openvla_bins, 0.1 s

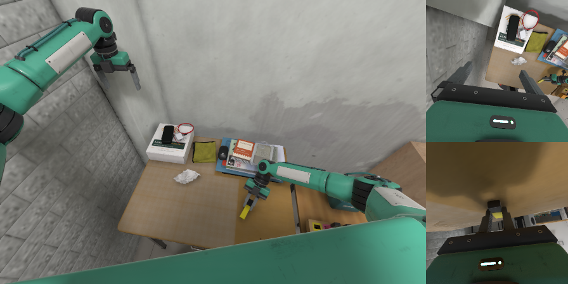R 169 306 836, -39 90 17, 84 43 -34, 23. L -349 -217 675, -1 63 78, 100 5 -3, 110. Base. Head -8 50. Camera 858, 0 -63 -77

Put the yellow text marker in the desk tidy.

128 125 125 128 128 128 32 128 128 128 128 128 128 255 128 128 128 128 128
